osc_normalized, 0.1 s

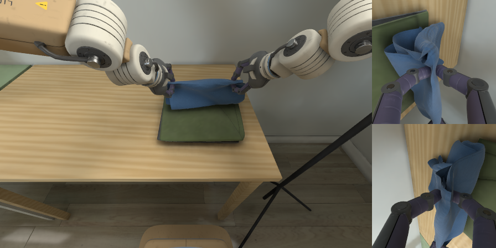R 566 -162 956, 72 27 -64, -67 0 -75, 4, tips 0 4 143, 0 25 145. L 554 46 944, 73 -25 -64, 66 1 75, 0, tips 0 8 144, 0 -9 142. Base. Head 0 49. Camera 115 -1 1238, 66 0 -75, 0 -100 0

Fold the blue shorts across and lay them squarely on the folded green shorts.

[-0.042, 0.002, -0.039, -0.005, 0.009, 0.007, 1.00, 0.000, 0.000, 0.000, 0.000, 0.000, 0.000, -0.044, 0.000, -0.040, 0.000, 0.016, 0.000, 1.00, 0.000, 0.000, 0.000, 0.000, 0.000, 0.000, 0.000, 0.000, 0.000, 0.000, 0.000]
